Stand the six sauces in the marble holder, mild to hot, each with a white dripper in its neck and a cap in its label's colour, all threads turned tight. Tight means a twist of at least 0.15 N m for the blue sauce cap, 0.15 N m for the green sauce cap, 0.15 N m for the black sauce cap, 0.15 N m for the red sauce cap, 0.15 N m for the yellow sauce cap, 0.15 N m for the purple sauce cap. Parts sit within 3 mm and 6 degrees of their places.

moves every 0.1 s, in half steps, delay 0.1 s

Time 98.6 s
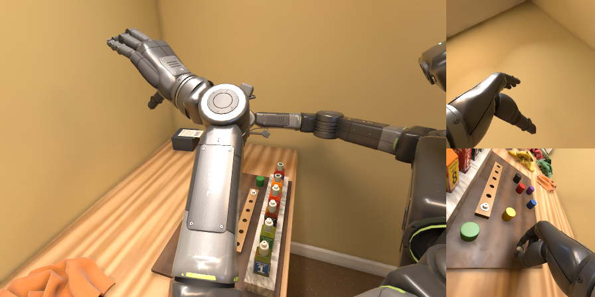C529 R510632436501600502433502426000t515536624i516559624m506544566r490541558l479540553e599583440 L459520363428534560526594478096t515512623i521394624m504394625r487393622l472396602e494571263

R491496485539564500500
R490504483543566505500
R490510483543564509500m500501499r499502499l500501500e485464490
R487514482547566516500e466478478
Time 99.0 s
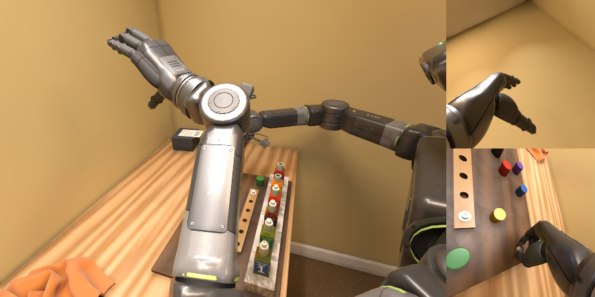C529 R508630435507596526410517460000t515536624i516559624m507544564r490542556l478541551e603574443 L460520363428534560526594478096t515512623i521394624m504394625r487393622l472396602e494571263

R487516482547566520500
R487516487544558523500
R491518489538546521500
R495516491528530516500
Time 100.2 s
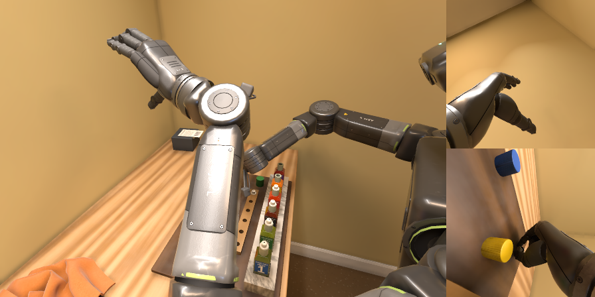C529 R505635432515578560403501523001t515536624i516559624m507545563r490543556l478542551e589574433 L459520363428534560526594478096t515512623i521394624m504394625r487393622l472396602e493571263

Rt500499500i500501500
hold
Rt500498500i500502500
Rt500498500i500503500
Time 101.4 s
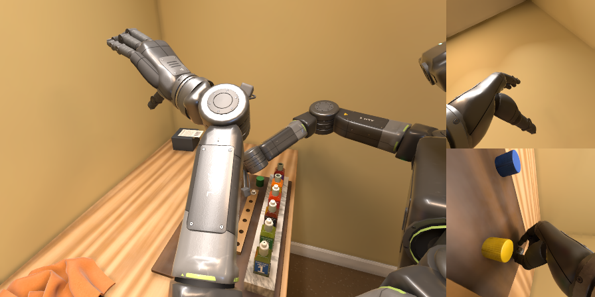C529 R504635432515579560403501523009t515531624i515565625m507545563r490543556l478542551e589574433 L459520363428534560526594478096t515512623i521394624m504394625r487393622l472396602e494571263

R504466500t500498500i500499500m500499505r500499502l500500503
R505458504488500503500t500497500m500498507r500498506l501498505
R503456510469500507500m500500505r500499503l501497506
R505462516443500514500m500501504r500499506l501498504e553496541
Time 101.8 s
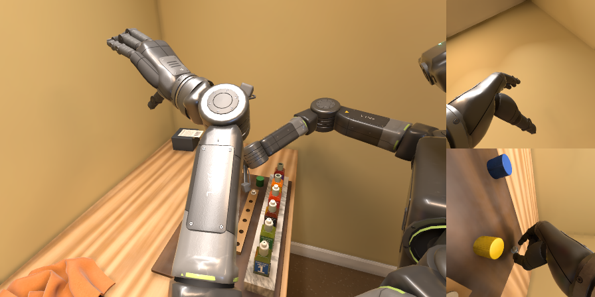C529 R505630432515580558403502523010t515529624i515566625m507544567r490542559l478541554e590571434 L459520363428534560526594478096t515512623i521394624m504394625r487393622l472396602e493571263

R506474522422500517500i500500501m499500505r500499506l500499504
R508482528409500520500t500501500i500499500r500499504
R508488528403500521500t501506499i501495499m500500501r501500500l501500500
R507494526402500524500t500501501i500498500m500500501r500500501l501500500
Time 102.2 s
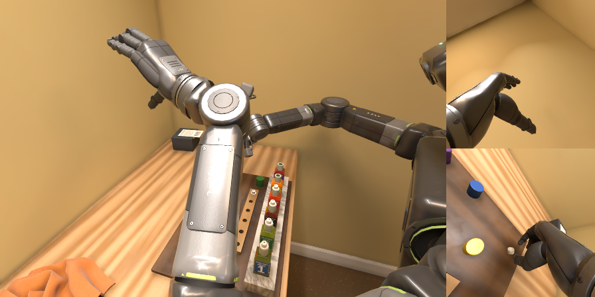C529 R505625434505599511402502522011t515528624i515566626m506543573r490540566l478539559e603574443 L460520363428534560526594478096t515512623i521394624m504394625r487393622l472396602e494571263

R507500526404500523500t500501500i500497499r500500501
R508506525415500521500t500497501i499501501
R507512519431500518500t500499500
R505510509456500512500
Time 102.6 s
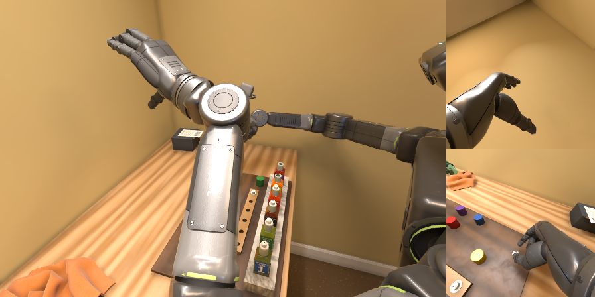C529 R505625437490584447402501520008t515530624i515563625m506543574r490540566l479539559e611590445 L459520363428534560526594478096t515512623i521394624m504394625r487393622l472396602e494571263

R503504501478500506500
R502498499
R502500499497500499500i500500499
hold
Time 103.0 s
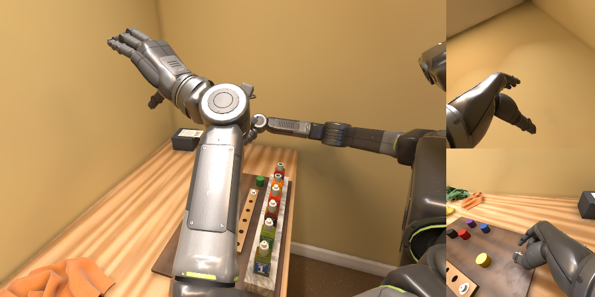C529 R505626438486571431402500520009t515529624i515565626m506543574r490540566l479539559e611597444 L459520363428534560526594478096t515512623i521394624m504394625r487393622l472396602e494571263

hold
hold
hold
R503512501
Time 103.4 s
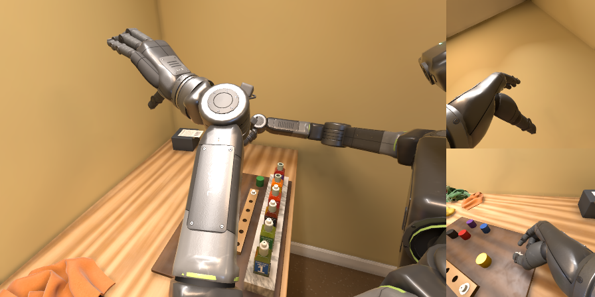C529 R505626438486571431402500520009t515529624i515564625m506543574r490540566l479539559e610597444 L459520363428534560526594478096t515512623i521394624m504394625r487393622l472396602e494571263

R504528502
R504536502e497512495
R503532501
R503526501
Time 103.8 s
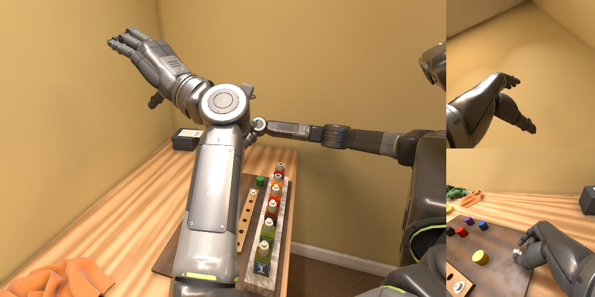C529 R506631438486571431402500520009t515529624i515564625m506543574r490540566l479539559e610599443 L459520363428534560526594478096t515512623i521394624m504394625r487393622l472396602e494571263

R503520498t500502500i500499500
R502512499t500503500i500498500r500500499
R502506499t500501500i500500501r500499500
Rt500503500i500498500r500499500
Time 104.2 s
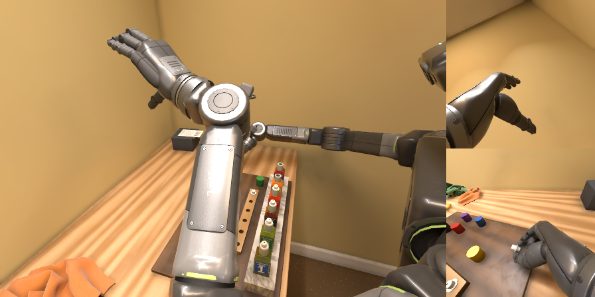C529 R506635438486571431402500520008t515530624i515563625m506543574r490540566l479539559e610601442 L459520363428534560526594478096t515512623i521394624m504394625r487393622l472396602e494571263

Rt500508498i501493498m500500497r500500498l500501498
Rt499502500i500497500m500501500r500501500l500500501
Rt499504500i500497501m500500501l500500501
Rt499500500i500502500r500500501
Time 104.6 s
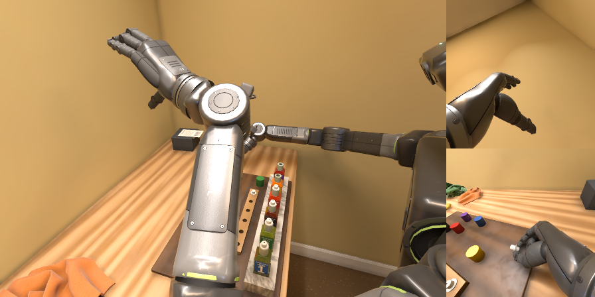C529 R506636438486571431402500520002t516533624i516559624m506543573r490540565l479539558e610601442 L460520363428534560526594478096t515512623i521394624m504394625r487393622l472396602e494571263

Rt499504499i500498499m500500499r500500499l500500499
Rt500507498i501495498m500500497r500500497l501500497
Rt499507498i501495498
Rt499508498i501495499m500500497r500500497l501501497
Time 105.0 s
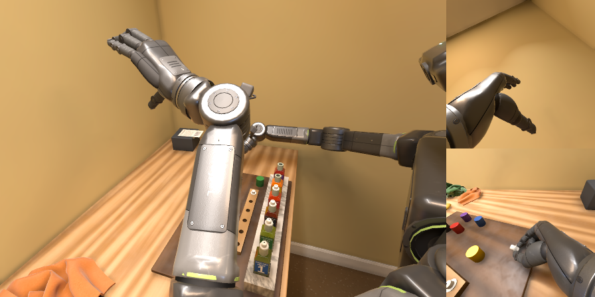C529 R506636438486571431402500520002t517534624i516558625m506544573r490540564l479539559e610601442 L459520363428534560526594478096t515512623i521394624m504394625r487393622l472396602e494571263

Rm500500497r500500497
Rm500500497l500500498
Rt499508498i501494498m500500497r500500497l500500498
R502488499m500500497l500500498
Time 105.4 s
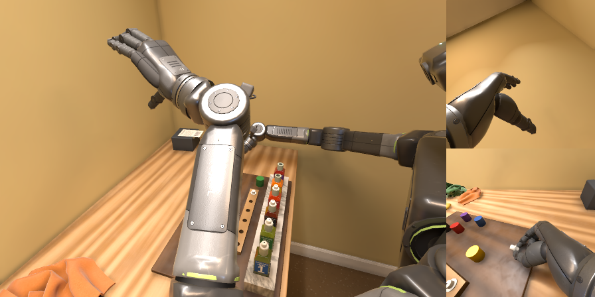C529 R506636438486571431402500520001t517535624i516558625m506544569r490540561l479540555e610601442 L459520363428534560526594478096t515512623i521394624m504394625r487393622l472396602e494571263

R502468499m500500497r500501497l500501498
R507448496501494509500t500507498m500500497l500501498
R516438488502486522500t501503499i500497499m500501498
R529436475507472543500m500500501r499501501l500500501
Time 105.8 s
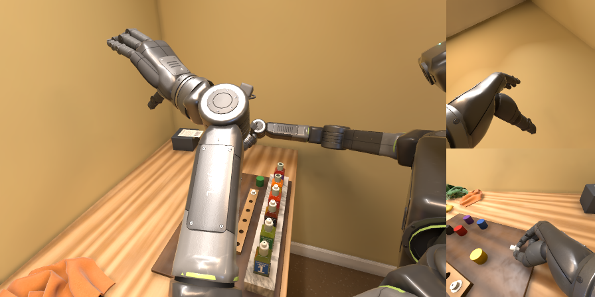C529 R506630438486571431402498519000t516536624i516558625m506544565r490541558l479541553e611599443 L459520363428534560526594478096t515512623i521394624m504394625r487393622l472396602e494571263

R543436462512458565500
R552440455517448578500t500504499r500500502e534548494
R554446451520446584500t500505499i500495499r500500501e521546488
R554450451523446584500t501506498i501494498r500500499e506542482
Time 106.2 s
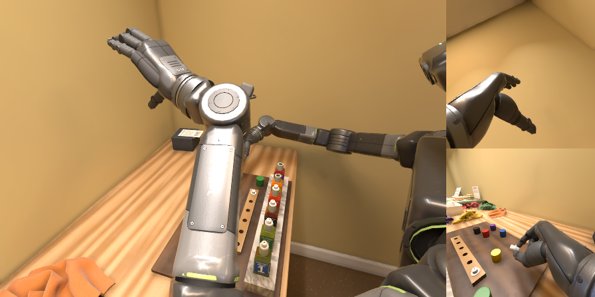C529 R513617431476568431410458490001t516535624i516558625m506544566r490542559l478541554e618606444 L460520363428534560526594478096t515512623i521394624m504394625r487393622l472396602e494571263

R554454451526446585500t501507498i501493498m500500499l500500499e493536481
R554456451528448586500t501507498m500501498r500501498l500501498e487526482
R553458449533450585500i501493498r500501498e483518484
R553462449536452586500t500507498m500501498e483512487
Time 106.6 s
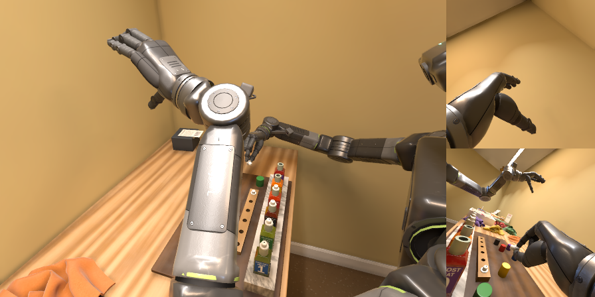C529 R522609422463564432451425456000t516536624i516558625m506544566r490542558l478541553e619613441 L459520363428534560526594478096t515512623i521394624m504394625r487393622l472396602e494571263

R553466449539452584500r500501499e483506491
R553470449542456582500e488502496
R553474449545458583500e493500497
R553482449548460583500e502500499
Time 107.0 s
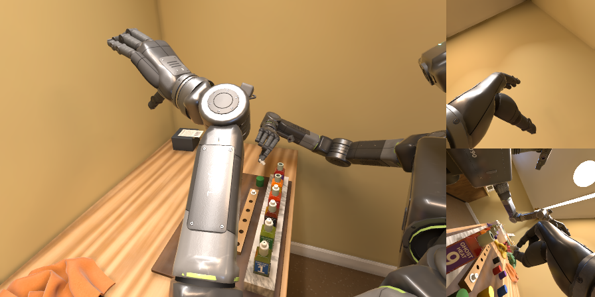C529 R534600411447554434524435428001t516536624i516558625m507545563r490543557l478542552e618615439 L459520363428534560526594478096t515512623i521394624m504394625r487393622l472396602e493571263

R553490449550462582500e507504500
R545506459544470569500e513510499
R532522471531478547500e515514498
R518524484517488525500
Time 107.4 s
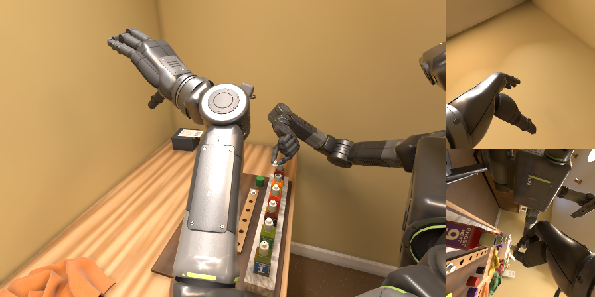C529 R543598401436542436566488426001t516536624i516558625m507545563r490543556l478542552e620616439 L460520363428534560526594478096t515512623i521394624m504394625r487393622l472396602e494571263

R509516492507494512500
R505504497503498505500t501505499i501495498
Rt501503500i501497499m500499502r500499501l501499501
Ri500497499m500499503r500499502l501499502
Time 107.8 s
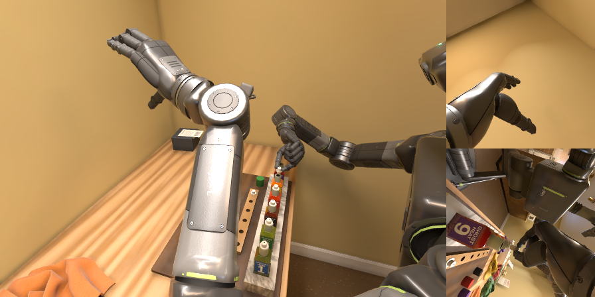C529 R546602399434540436571503430001t516536624i516558625m507545563r490543556l478542552e622618439 L459520363428534560526594478096t515512623i521394624m504394625r487393622l472396602e493571263

R503500501t500504499m500499503r500499503
R503500501501500502500m500500502l500499502
hold
hold
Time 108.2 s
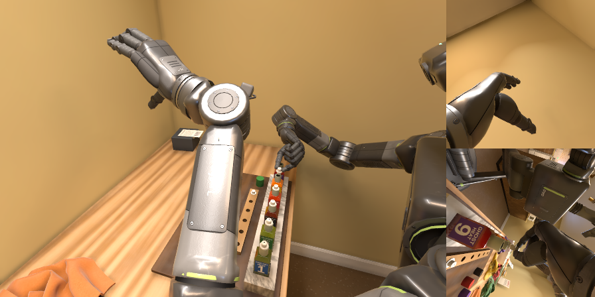C529 R546602399434540436571503430001t517535625i516558625m507544566r490542559l479540554e622618439 L459520363428534560526594478096t515512623i521394624m504394625r487393622l472396602e493571263

R502498499
hold
hold
R501500502
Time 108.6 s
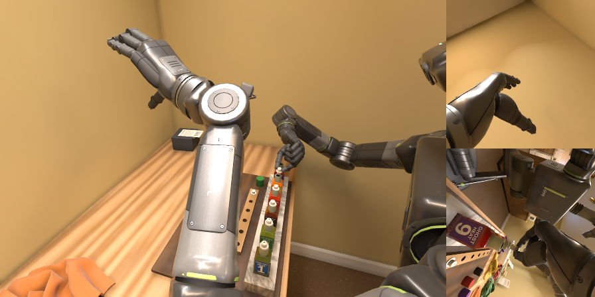C529 R546602399434540436571504429001t516535624i516558625m507544567r490542560l478540554e622618439 L459520363428534560526594478096t515512623i521394624m504394625r487393622l472396602e493571263

R502504503
R501510502
R501514502
R503514501
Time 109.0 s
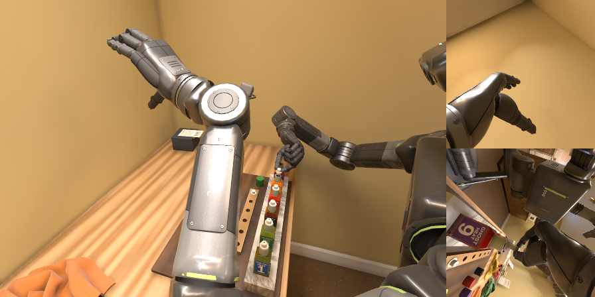C529 R545603399434540436571504429001t516535624i516558625m507544567r490542560l478540554e623619438 L459520363428534560526594478096t515512623i521394624m504394625r487393622l472396602e493571263

R503514501
R502510499
R502506499
hold
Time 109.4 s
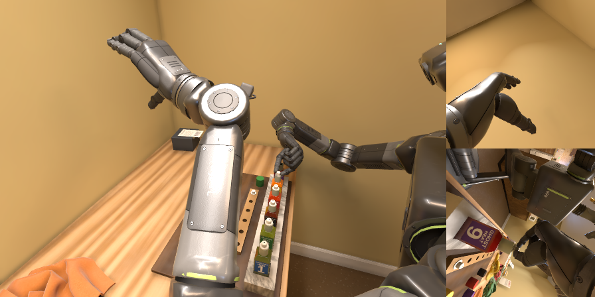C529 R545606400434540436571504429001t516535624i516558625m507544567r490542560l478540554e623620438 L459520363428534560526594478096t515512623i521394624m504394625r487393622l472396602e493571263

hold
hold
hold
hold
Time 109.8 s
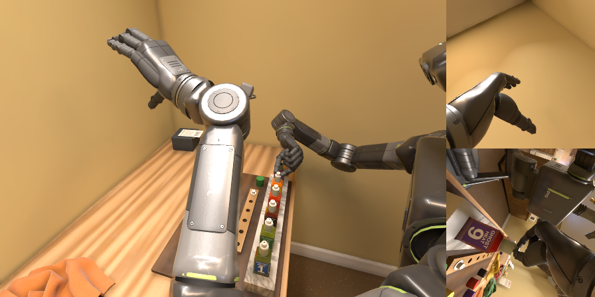C529 R545607399434540436571504429001t516535624i516558625m507544567r490542560l478540554e623620438 L459520363428534560526594478096t515512623i521394624m504394625r487393622l472396602e493571263

R502500499
hold
hold
Rt500502499i500498499
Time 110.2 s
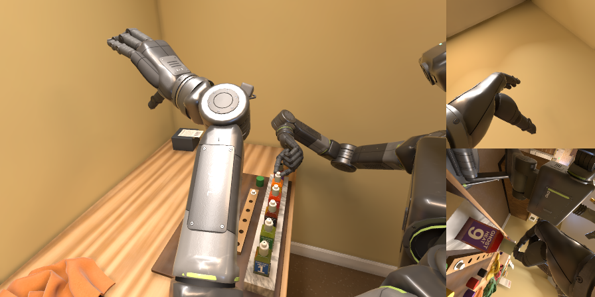C529 R545607399434540436571504429001t516535624i516558625m507544567r490542560l478540554e623620438 L459520363428534560526594478096t515512623i521394624m504394625r487393622l472396602e493571263

Rt501500500i500500501
Rt500499500i500501500
Rt500498500i500502500
Rt500497500i500503499
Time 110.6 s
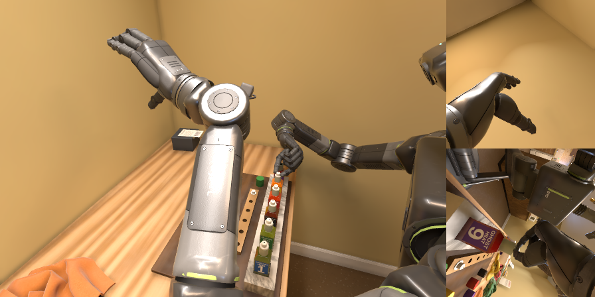C529 R545607399434540436571504429002t516535624i516559626m507544567r490542560l478540554e623620438 L459520363428534560526594478096t515512623i521394624m504394625r487393622l472396602e493571263

Rt500497500i499503500
Rt500495500i499506500m500500502r500500502l500500502
Rm500498504l500499503
Ri500503500m500499504l501499504
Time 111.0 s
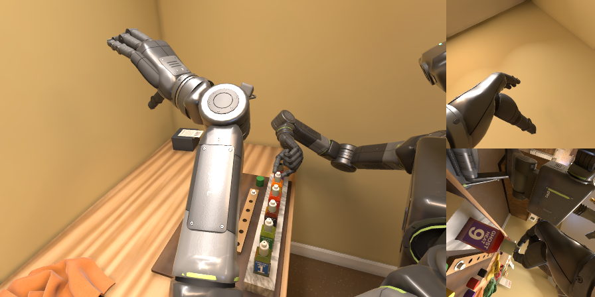C529 R545607399434540436571504429007t516531624i515563625m507544568r490542560l478540555e623620438 L459520363428534560526594478096t515512623i521394624m504394625r487393622l472396602e493571263

Rm500499503r500500502
R503496501m500500502
R503494501m500500502r500500502l500500501
R503482501r500500502
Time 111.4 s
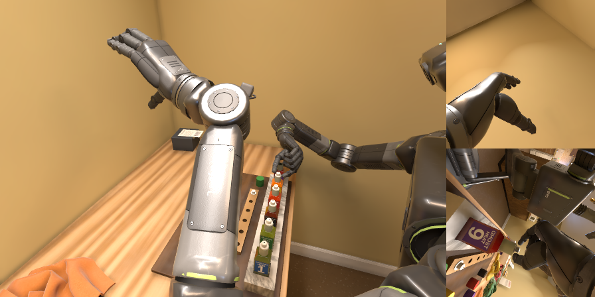C529 R545607399434540436571504430010t515528624i515566625m507543572r490542563l479539559e623620438 L459520363428534560526594478096t515512623i521394624m504394625r487393622l472396602e493571263

R502464499m499501502
R496458500497508483500r500499501
R486466504490520457500r500499501
R478484506486532434500
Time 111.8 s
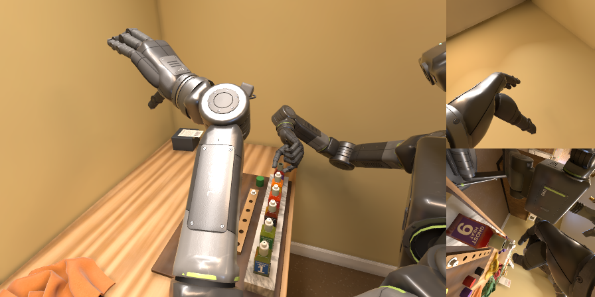C529 R545601400435542437570500428011t515528624i515566625m506543574r490541565l478539559e621618439 L459520363428534560526594478096t515512623i521394624m504394625r487393622l472396602e493571263

R474498507485542425500e494474513
R474508507487550424500e507476515
R474514507489556427500e511478514
R474518507491560431500e515480514
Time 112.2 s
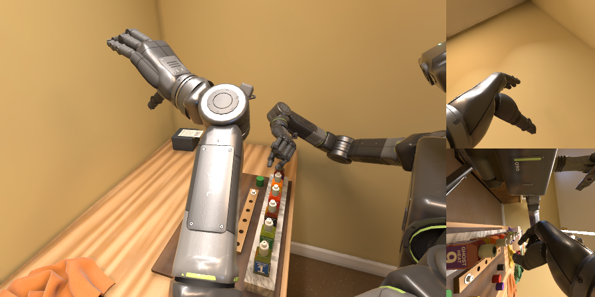C529 R540602401447567449537464414011t515528624i515566625m506544574r490541566l479539559e620612441 L459520363428534560526594478096t515512623i521394624m504394625r487393622l472396602e493571263

R471522506495564433500e515476517
R471526506499568437500
R471526506505572443500
R471530506510576447500
